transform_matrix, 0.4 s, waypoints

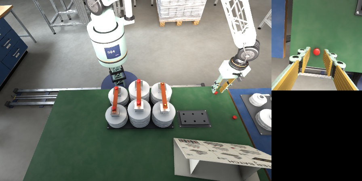R 729 608 42, 0 0 -100, -34 -94 0, 42. Base. Camera 1078 -78 852, -56 14 -82, 32 94 -6
matrix: 0.942 -0.337 0.000 0.729 -0.337 -0.942 -0.005 0.608 0.002 0.004 -1.000 0.042; gripper: 0.042
base: 0.000 0.000 0.000

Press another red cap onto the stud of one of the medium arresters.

matrix: 0.941 -0.337 0.003 0.729 -0.337 -0.941 -0.001 0.608 0.003 0.000 -1.000 0.022
